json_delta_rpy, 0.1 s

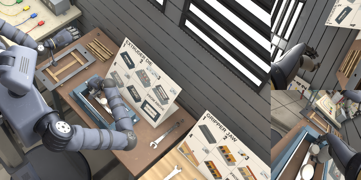R 424 37 919, 0 -1 -100, -2 100 -1, 42, tips 15 18 125, 24 76 126, 7 75 125, -10 41 63, -21 39 56. L 517 318 1053, 79 21 -57, -60 43 -67, 20, tips 15 -29 124, 21 -64 125, 4 -64 125, -12 -65 121, -28 -66 109. Base. Camera -118 -780 2677, 36 34 -87, 76 -65 6

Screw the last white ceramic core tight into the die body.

{"right": {"rotation": {"roll": 0.3, "pitch": 0.2, "yaw": 10.8}, "index": {"index_x": 0.0, "index_y": -1.2, "index_z": 0.0}, "ring": {"ring_x": 0.1, "ring_y": -0.4, "ring_z": 1.1}}}
